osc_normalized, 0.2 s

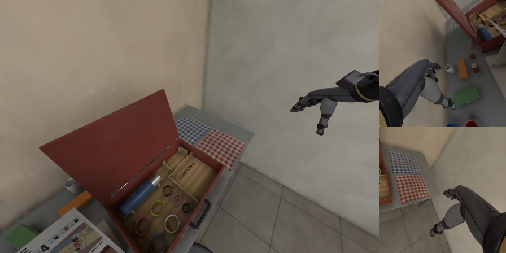R 449 -413 469, 0 0 -100, 100 0 0, 96, tips 15 -12 123, 21 106 124, 4 106 125, -13 107 122, -28 104 102. L 232 654 291, 8 -3 -100, -92 38 -9, 71, tips 15 12 123, 16 -105 124, 6 -44 74, -10 -40 66, -21 -39 60. Base. Head -3 42. Camera 134 -4 735, 75 -4 -67, -5 -100 0

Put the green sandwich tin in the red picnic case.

[0.000, 0.000, 0.000, 0.000, 0.000, 0.000, -1.00, 0.000, 0.000, 0.000, 0.000, 0.000, 0.000, 0.000, 0.000, 0.000, 0.000, 0.000, 0.000, 0.000, 0.000, 0.000, 0.007, 0.012, -0.057, 0.000, 0.000, 0.000, -0.34, 0.000, -0.058, 0.002, 0.000, 0.026, 0.006, 0.000, 0.000, 0.000, 0.000, 0.000, 0.000, 0.000, 0.000, 0.000, 0.000, 0.000, 0.000, 0.000, 0.000]
